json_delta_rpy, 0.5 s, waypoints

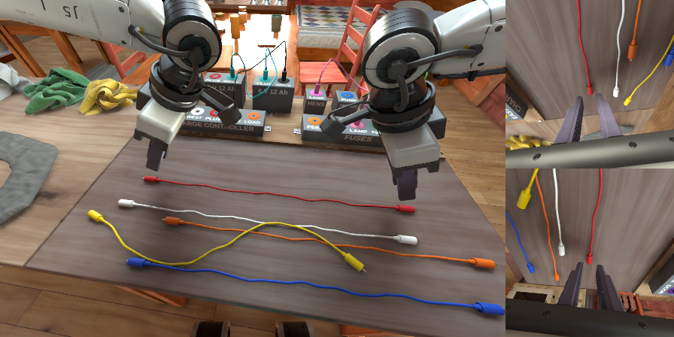R 366 -282 80, -6 -50 -86, 98 -17 3, 25. L 433 198 86, 8 49 -87, -99 12 -2, 25. Base. Head 0 49. Camera 148 0 378, 66 0 -75, 0 -100 0

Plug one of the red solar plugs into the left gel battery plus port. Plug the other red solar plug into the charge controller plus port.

{"right": {"position": {"x": -4.9, "y": -37.2, "z": -64.4}, "rotation": {"roll": -1.4, "pitch": 1.9, "yaw": 3.2}}, "left": {"position": {"x": 6.5, "y": 40.2, "z": -71.3}, "rotation": {"roll": 2.0, "pitch": 1.0, "yaw": -2.9}}}
